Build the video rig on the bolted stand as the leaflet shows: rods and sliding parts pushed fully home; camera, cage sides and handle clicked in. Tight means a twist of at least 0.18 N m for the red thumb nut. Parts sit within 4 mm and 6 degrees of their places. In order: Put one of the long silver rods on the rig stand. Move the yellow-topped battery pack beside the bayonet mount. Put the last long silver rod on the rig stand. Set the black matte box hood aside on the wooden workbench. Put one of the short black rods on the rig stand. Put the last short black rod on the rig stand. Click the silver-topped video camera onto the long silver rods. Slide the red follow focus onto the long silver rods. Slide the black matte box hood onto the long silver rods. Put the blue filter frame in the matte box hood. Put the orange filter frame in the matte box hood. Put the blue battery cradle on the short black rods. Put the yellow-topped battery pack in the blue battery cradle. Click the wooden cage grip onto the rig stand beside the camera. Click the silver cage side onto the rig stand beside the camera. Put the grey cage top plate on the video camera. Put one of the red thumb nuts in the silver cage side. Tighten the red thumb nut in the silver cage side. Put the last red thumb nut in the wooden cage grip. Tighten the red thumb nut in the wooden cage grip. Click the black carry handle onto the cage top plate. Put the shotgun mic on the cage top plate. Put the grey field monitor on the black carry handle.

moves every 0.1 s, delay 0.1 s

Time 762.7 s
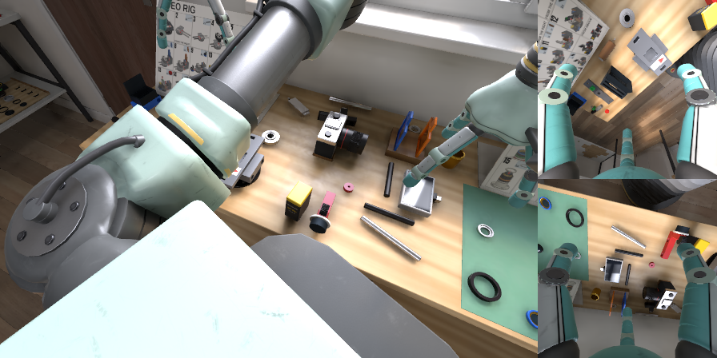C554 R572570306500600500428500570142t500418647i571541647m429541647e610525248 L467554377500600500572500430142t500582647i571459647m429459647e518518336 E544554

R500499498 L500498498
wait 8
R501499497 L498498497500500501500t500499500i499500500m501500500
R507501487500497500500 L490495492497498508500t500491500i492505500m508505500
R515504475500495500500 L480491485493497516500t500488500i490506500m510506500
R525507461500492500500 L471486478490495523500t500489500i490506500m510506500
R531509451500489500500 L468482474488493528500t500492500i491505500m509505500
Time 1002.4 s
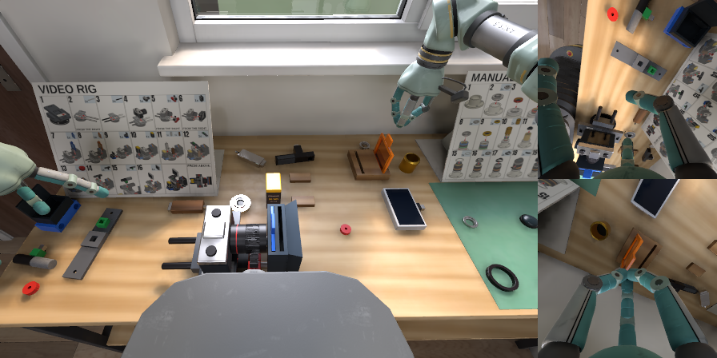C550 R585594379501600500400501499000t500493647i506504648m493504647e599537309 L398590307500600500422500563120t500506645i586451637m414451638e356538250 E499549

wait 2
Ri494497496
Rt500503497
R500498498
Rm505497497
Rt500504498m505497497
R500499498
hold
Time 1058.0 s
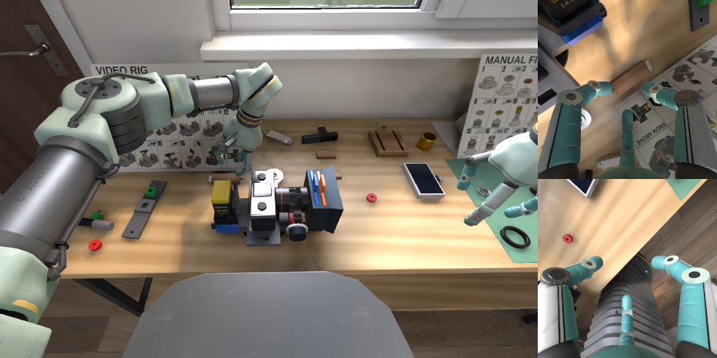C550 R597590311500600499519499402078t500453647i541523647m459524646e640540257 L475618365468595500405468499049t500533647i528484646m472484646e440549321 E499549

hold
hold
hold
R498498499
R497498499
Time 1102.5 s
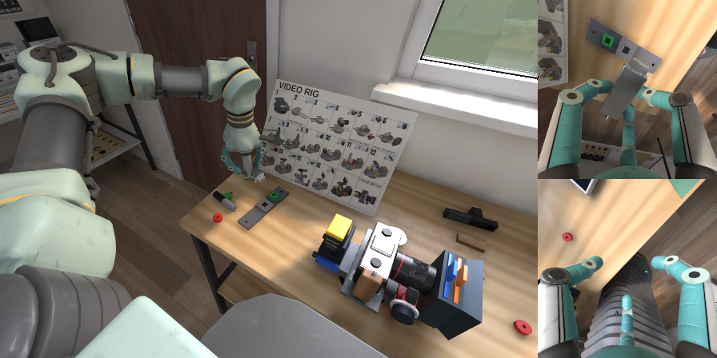C543 R627592240500600499461499408078t500453647i541523647m459524646e633543171 L483606369500600500527500404033t500522644i530486647m483493643e420535340 E533543

hold
E486503
E458507
E425513
E400517
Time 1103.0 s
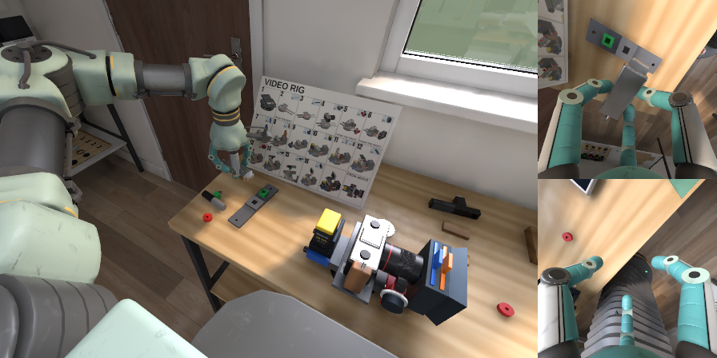C544 R625592252500600499470499405078t500453647i541523647m459524646e638542184 L470605368500600500536500407033t500522644i530485647m483493643e410534333 E528544

E393518
E407516
E438511
hold
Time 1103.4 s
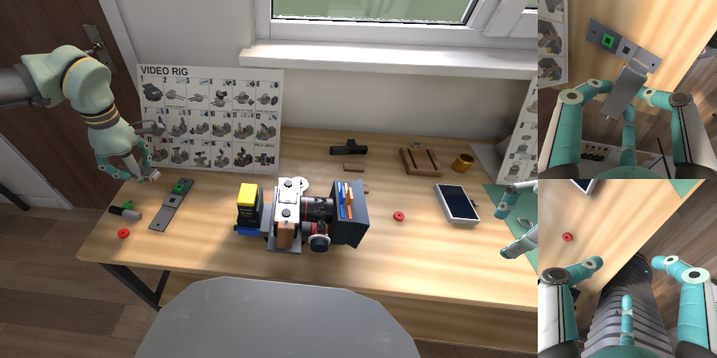C548 R603590302500600499511499401078t500453647i541523647m459524646e643540245 L414604344500600500571500429033t500522644i530485647m483493643e373532288 E504548

hold
hold
hold
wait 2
L511494502
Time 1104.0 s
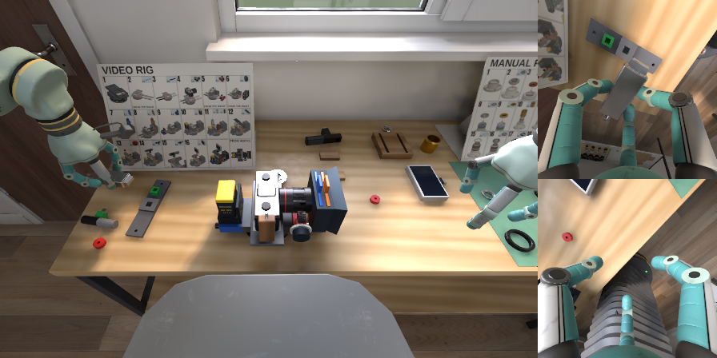C549 R597590310500600499519499402078t500453647i541523647m459524646e641540256 L406603338500600500576500435033t500522644i530485647m483493643e369532279 E499549

L523488505501499500500
L538482508501498501500
L547480510501497501500
L554485512501497501500
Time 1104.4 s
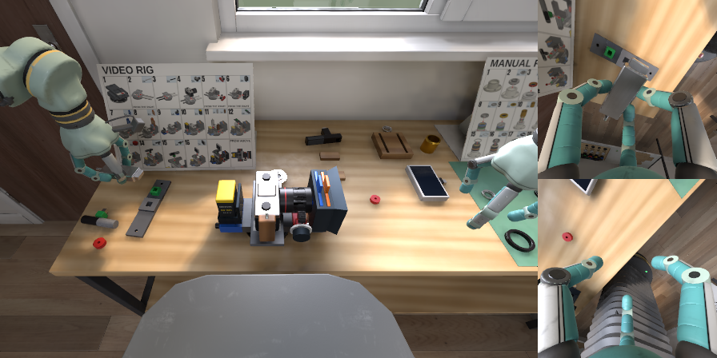C549 R597590310500600499519499402078t500453647i541523647m459524646e641540256 L414599340499600501577501436033t500522644i530485647m483493643e372530283 E499549

L557493512501498501500
L558500513501498501500
L558504513501498500500
L558506513502497500500
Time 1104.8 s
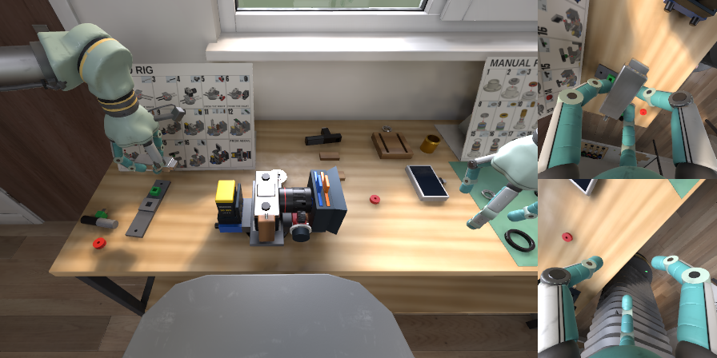C549 R597590310500600499519499402078t500453647i541523647m459524646e641540256 L434597345497600502578503438033t500522644i530485647m483493643e383527294 E499549

L557509512502497500500
L551520511502497501500
L544532509
L537543508501498501500
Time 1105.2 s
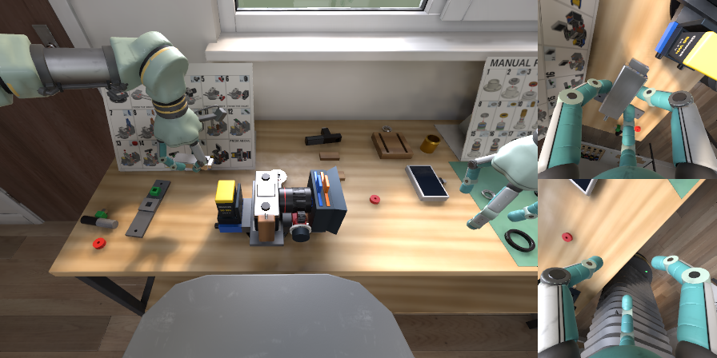C549 R597590310500600499519499402078t500453647i541523647m459524646e640540256 L454603350496600503581505441033t500522644i530485647m483493643e398529306 E499549

L533547507502498500500
L529547506502497500500
L526544505
L517538503
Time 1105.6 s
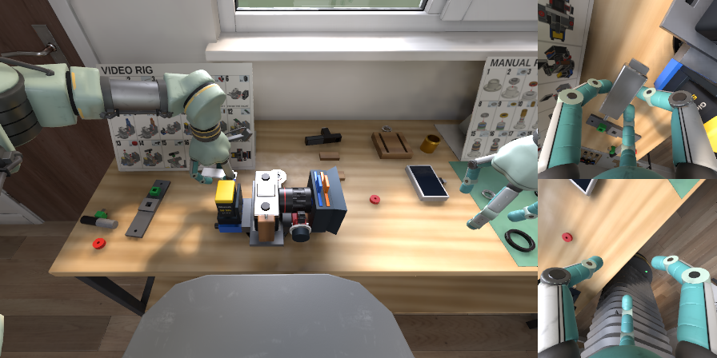C549 R597590310500600499519499402078t500453647i541523647m459524646e640540255 L465619353495600504582506443033t500522644i530485647m483493643e409539313 E499549

L509530501501499500500m509497497
L502518500
Li478510491m507501497
hold
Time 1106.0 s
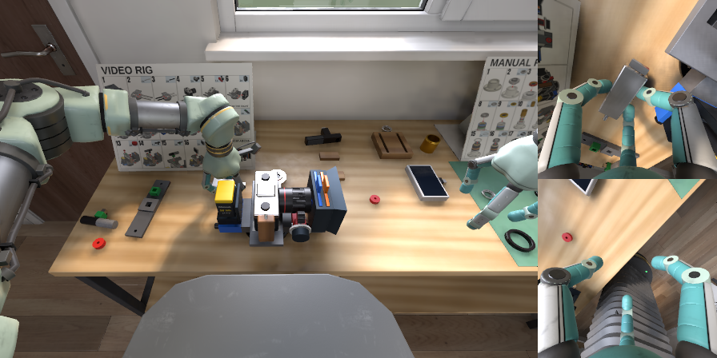C549 R597590310500600499519499402078t500453647i541523647m459524646e640540255 L469629353495600505583507445033t500522644i530485647m483493643e414547316 E499549

hold
Li479513491m510501496
hold
Lt500492497i480514491m512500496
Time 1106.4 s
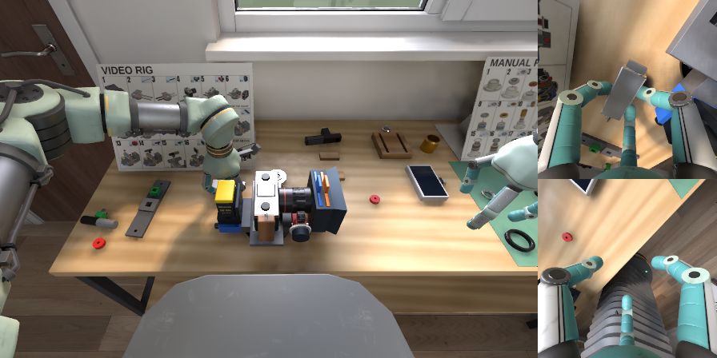C549 R597590310500600499519499402078t500453647i541523647m459524646e640540255 L469630353495600505583507445033t500521644i528484647m482494643e415548316 E499549

hold
hold
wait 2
L498498499t500493497i481514492m511499496
hold
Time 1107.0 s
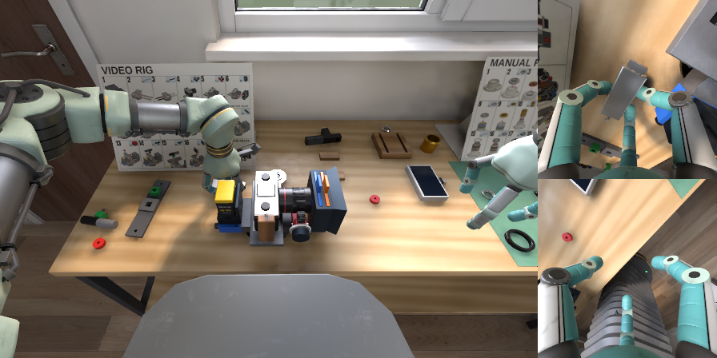C549 R597590310500600499519499402078t500453647i541523647m459524646e640540255 L469630353495600505583507445032t500521644i529484647m482494643e414548316 E499549

Lm510498496
L499499498
hold
hold
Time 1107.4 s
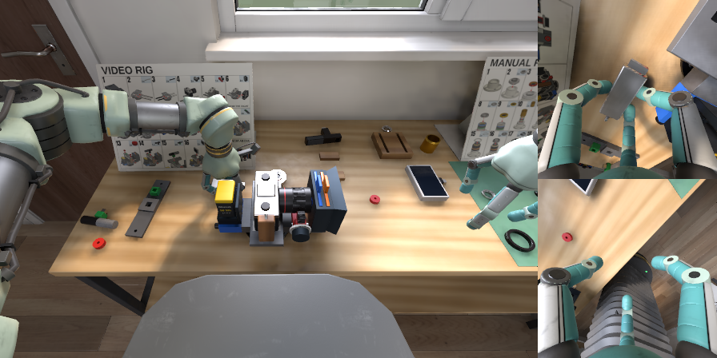C549 R597590310500600499519499402078t500453647i541523647m459524646e640540255 L469629353495600505583507445033t500521644i530485647m483494643e414547316 E499549

L499503499
L499507499
L499511499
L499511499
